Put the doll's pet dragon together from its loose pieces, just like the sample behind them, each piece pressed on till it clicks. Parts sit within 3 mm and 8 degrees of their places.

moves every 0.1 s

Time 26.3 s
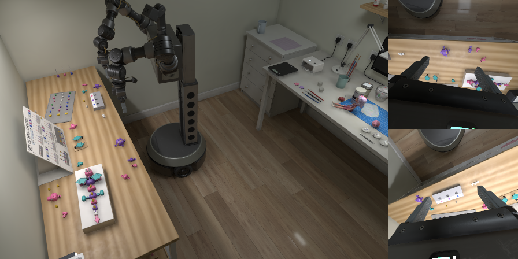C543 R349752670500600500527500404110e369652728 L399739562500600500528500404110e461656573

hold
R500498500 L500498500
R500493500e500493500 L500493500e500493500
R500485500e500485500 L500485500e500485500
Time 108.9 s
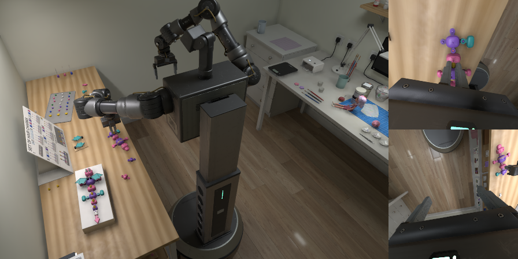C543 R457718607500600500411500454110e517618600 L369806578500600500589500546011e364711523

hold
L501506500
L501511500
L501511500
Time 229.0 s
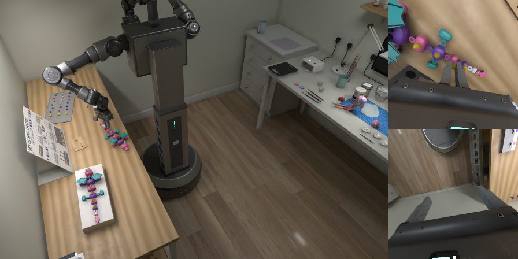C543 R384718751500600500411500455110e445618743 L354810594500600500416500554011e300708590

L500506500
L500504500
L500504500
L501504500
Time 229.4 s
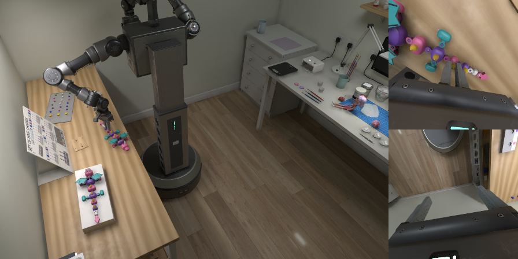C543 R384718751500600500411500455110e445618743 L354812594500600500416500554011e300709590

L501504500
L500506500
L500507500
L500506500
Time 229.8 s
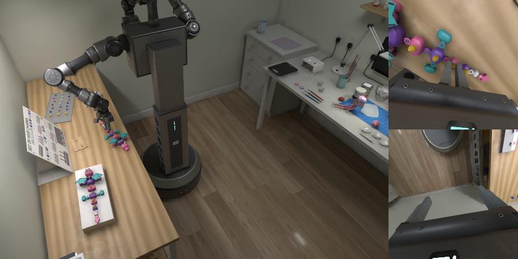C543 R384718751500600500411500455110e445618743 L354814594500600500416500554011e300710591

hold
L500503500
L500500500
L500498500
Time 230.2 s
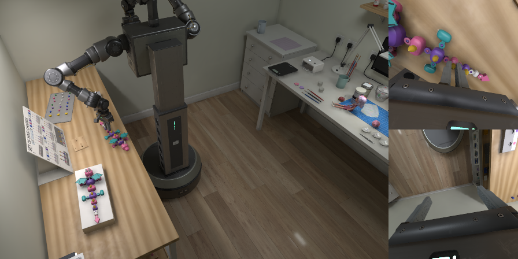C543 R384718751500600500411500455110e445618743 L354814594500600500416500554011e300710591

L500496500
L501495501
hold
L500499500
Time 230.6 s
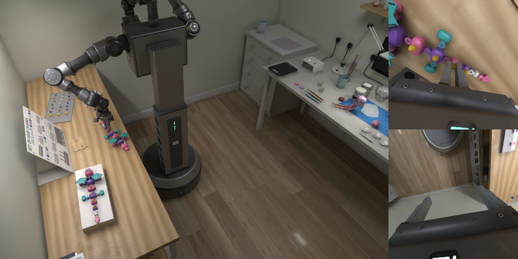C543 R384718751500600500411500455110e445618743 L354813595500600500416500554011e300710590

hold
hold
L500501500
L501503500
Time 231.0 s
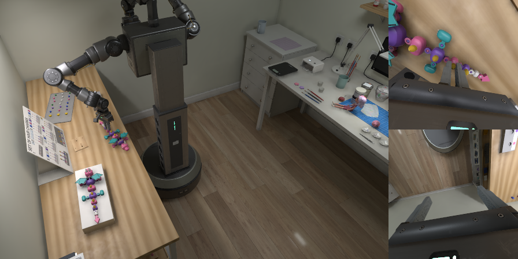C543 R384718751500600500411500455110e445618743 L354813594500600500416500554011e300710590

L501503500
L501501500500500500510
L500500500500500500509
hold
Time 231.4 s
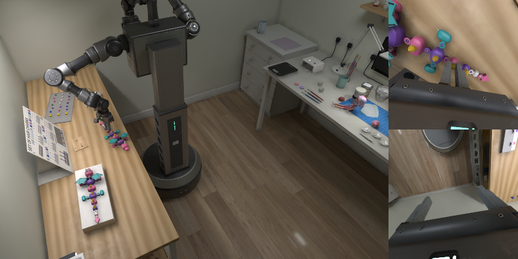C543 R384718751500600500411500455110e445618743 L354814594500600500416500554011e300711590

hold
L500498500
L500489500
L499478502
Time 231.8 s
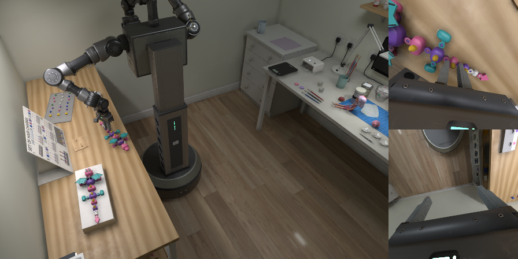C543 R384718751500600500411500455110e445618743 L354812594500600500416500554020e300709590

L492471511500501500500
L482470523500502500500
L473477534500502500500
L469487540500503500505
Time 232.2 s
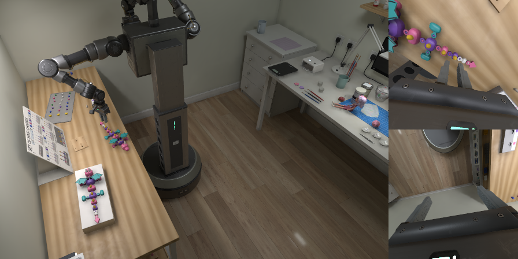C543 R385718751500600500411500455110e445618743 L348801603500600500417500555020e296694592

L466494542500503500500
L464496542500504500500
L463497541500504500500
L463499542500504500500
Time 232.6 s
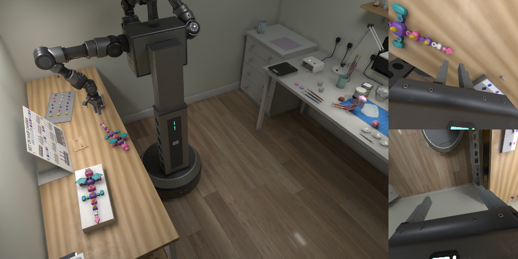C543 R384718751500600500411500455110e445618743 L333799621500600501420499560025e294682595

L464500542499504500500
L464500542499504500500
L463501542499504500500
L465503542500504500500
